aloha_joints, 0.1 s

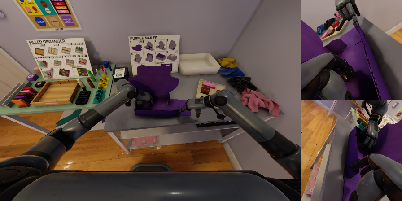R joints -3 60 -11 125 83 -65 -42, 439 -232 46, 4 5 -100, 31 95 6, 71, tips 17 -13 122, 29 105 124, 6 44 75, -13 40 67. L joints 28 35 -41 107 61 -67 -25, 513 36 19, 1 0 -100, -25 97 0, 47, tips 17 -15 123, 26 -79 125, 6 -79 124, -15 -79 121. Torso joints 604. Base. Head 0 53. Camera 121 0 591, 61 0 -79, 0 -100 0
[0.486, 0.618, -0.711, 1.865, 1.063, -1.165, -0.443, 0.49, 0.017, -0.015, 0.123, 0.026, -0.079, 0.125, 0.006, -0.079, 0.124, -0.015, -0.079, 0.121, -0.048, 1.047, -0.188, 2.177, 1.447, -1.127, -0.734, 0.74, 0.017, -0.013, 0.122, 0.029, 0.105, 0.124, 0.006, 0.044, 0.075, -0.013, 0.040, 0.067, 0.604, 0.000, 0.000, 0.000, 0.000, 0.919]

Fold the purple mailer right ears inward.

[0.479, 0.613, -0.723, 1.843, 1.055, -1.154, -0.454, 0.49, 0.018, -0.016, 0.123, 0.026, -0.080, 0.125, 0.006, -0.079, 0.124, -0.015, -0.079, 0.121, 0.050, 1.000, -0.265, 2.107, 1.390, -1.118, -0.653, 0.74, 0.016, -0.013, 0.122, 0.029, 0.106, 0.124, 0.006, 0.044, 0.075, -0.013, 0.040, 0.067, 0.603, 0.000, 0.000, 0.000, 0.000, 0.919]
